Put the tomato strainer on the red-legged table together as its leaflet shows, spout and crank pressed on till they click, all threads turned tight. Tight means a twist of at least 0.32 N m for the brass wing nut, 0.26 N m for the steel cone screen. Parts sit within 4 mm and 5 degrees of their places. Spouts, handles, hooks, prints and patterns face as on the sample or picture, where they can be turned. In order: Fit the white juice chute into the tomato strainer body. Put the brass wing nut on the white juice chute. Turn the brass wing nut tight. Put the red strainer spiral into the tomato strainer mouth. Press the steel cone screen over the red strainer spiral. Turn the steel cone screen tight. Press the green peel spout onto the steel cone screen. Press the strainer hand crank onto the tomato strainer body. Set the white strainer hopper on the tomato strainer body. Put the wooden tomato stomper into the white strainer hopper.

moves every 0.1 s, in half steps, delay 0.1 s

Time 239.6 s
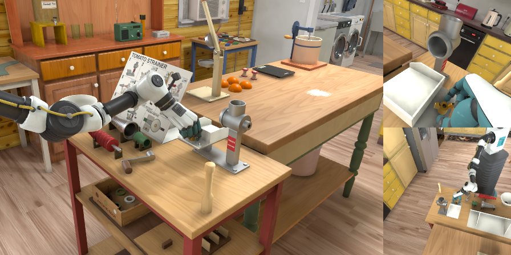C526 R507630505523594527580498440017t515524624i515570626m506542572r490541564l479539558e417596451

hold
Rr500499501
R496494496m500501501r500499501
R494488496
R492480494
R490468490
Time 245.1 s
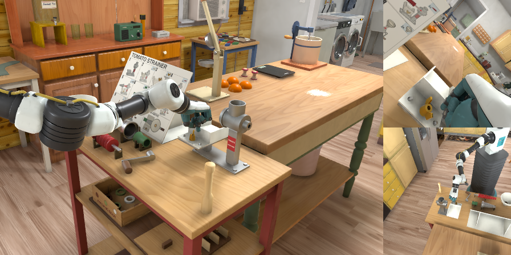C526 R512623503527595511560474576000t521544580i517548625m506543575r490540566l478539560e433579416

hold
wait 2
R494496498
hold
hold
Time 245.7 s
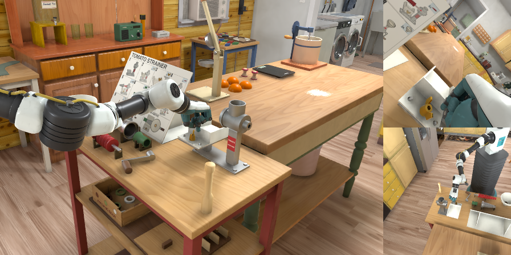C526 R512623503527596511560474576000t521544580i517548625m506543575r490540566l478539560e433579416

hold
R494510498
R492522496500498500500
R488526490
R485518483
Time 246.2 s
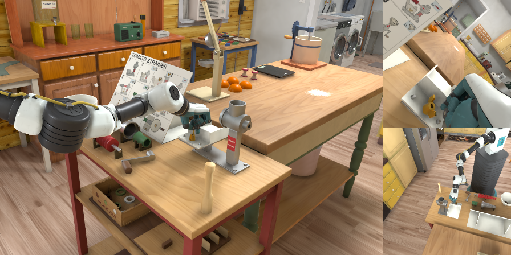C526 R512626503527596512560474576000t521544580i517548625m506543575r490540566l478539560e433581416

R477508481
R469498483
R462496497
R458498512
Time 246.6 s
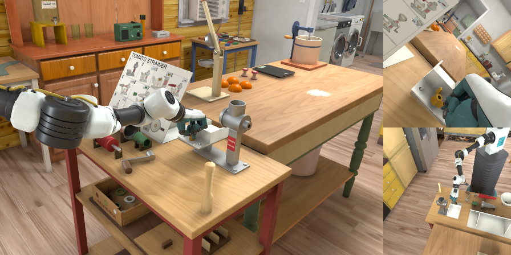C526 R508629500527595512559474576000t521544580i517550625m506543575r490540566l478539560e435573410

R467496521
R479496529i501497499
R493496534500500500500
R507496536
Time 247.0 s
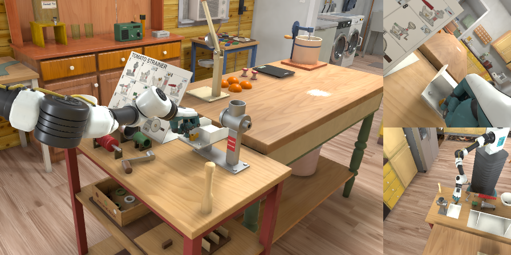C526 R503629504527596512560474576000t521544580i517547624m506543575r490540566l478539560e434577410

R519498531
R529498519i499503501
R534498501i499505502
R533498485
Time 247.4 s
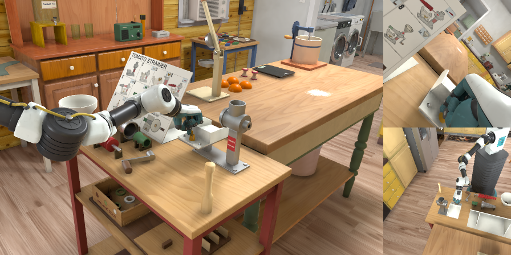C526 R507629510527596512560474576000t521544580i518543623m506543575r490540566l478539560e429589422

R525496471i499506502
R514496460i499505501
R498496456i499503501
R484494457i499504501
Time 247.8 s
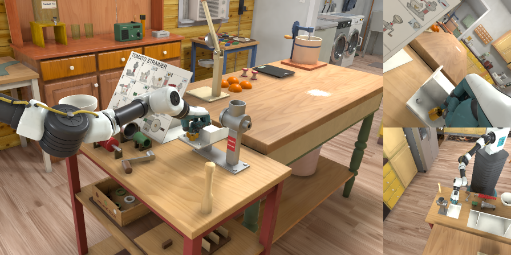C526 R512629506527596512559474576000t521544580i517548624m506543575r490540566l478539560e430587421

R469494469i499502501
R459494484i500499500
R454498502i500498499
R455498516i500498499
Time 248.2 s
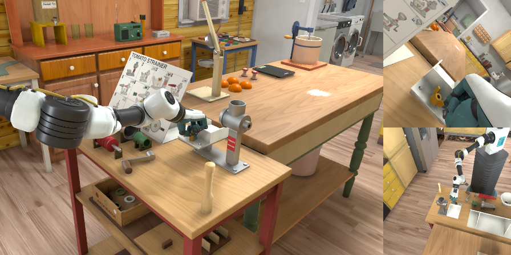C526 R508629500528595511560474576000t521544580i516554626m506543575r490540566l478539560e435573410

R469496525i500496499
R483494535
R499496538
R513498535i499501500
